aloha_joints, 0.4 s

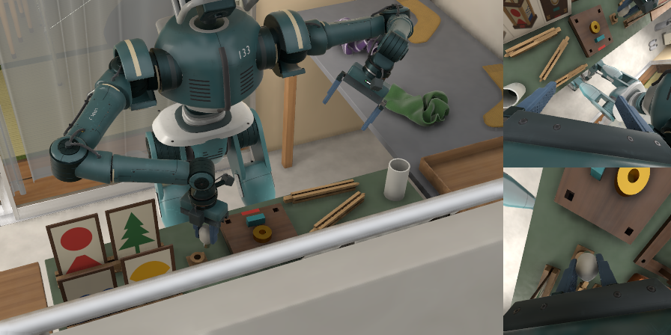R joints 84 43 -97 115 -99 81 -57, 397 -147 90, 0 1 -100, 77 63 1, 33. L joints 74 90 -53 126 -52 90 -2, 295 277 289, -6 -50 -86, -68 -62 40, 110. Torso joints 375. Base. Camera 1559 -474 1378, -70 27 -66, 36 93 0
[1.297, 1.574, -0.930, 2.193, -0.904, 1.574, -0.039, 1.00, 1.467, 0.750, -1.689, 2.000, -1.719, 1.422, -0.993, 0.30, 0.375, 0.000, 0.000, 0.000]

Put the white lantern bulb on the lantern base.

[1.298, 1.574, -0.929, 2.193, -0.903, 1.574, -0.038, 1.00, 1.504, 0.472, -1.653, 1.889, -1.664, 1.467, -1.146, 0.00, 0.374, 0.000, 0.000, 0.000]
